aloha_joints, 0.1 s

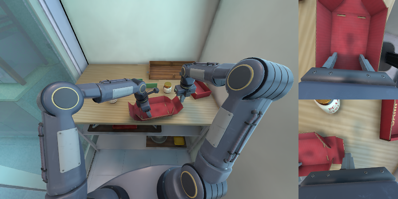R joints 0 24 -12 93 -19 61 -2, 470 -332 63, 0 -3 -100, -1 -100 3, 0. L joints -22 54 19 81 -26 53 -40, 474 -114 17, 0 -25 -97, -100 1 0, 70. Torso joints 395. Base. Camera 48 -19 607, 65 -15 -74, -23 -97 0
[-0.377, 0.945, 0.339, 1.406, -0.448, 0.929, -0.702, 0.64, 0.006, 0.413, -0.212, 1.615, -0.328, 1.064, -0.032, 0.00, 0.395, 0.000, 0.000, 0.000]

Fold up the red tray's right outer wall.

[-0.374, 0.959, 0.331, 1.411, -0.455, 0.913, -0.700, 0.64, -0.037, 0.411, -0.200, 1.628, -0.329, 1.076, 0.020, 0.00, 0.394, 0.000, 0.000, 0.000]
